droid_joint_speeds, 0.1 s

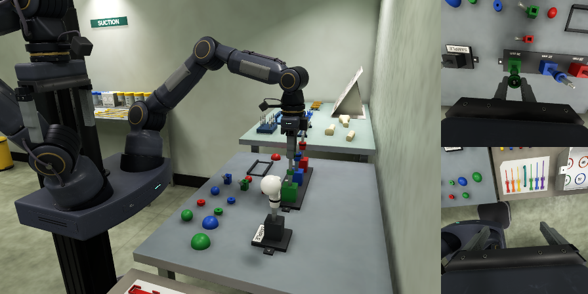R joints -32 -19 -22 101 -27 100 7, 271 -330 1159, 0 0 -100, 0 -100 0, 110. L joints -8 49 1 58 -22 76 14, 610 170 971, 0 0 -100, 0 100 0, 26. Torso joints 499. Base. Camera 769 -735 1294, -38 87 -31, 92 39 -4

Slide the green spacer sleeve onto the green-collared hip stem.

[0.00, 0.00, 0.00, 0.00, 0.00, 0.00, 0.00, 0.00, 0.05, 0.08, -0.02, 0.13, -0.01, -0.22, 0.02, 1.00, 0.000, 0.000, 0.000, 0.00]
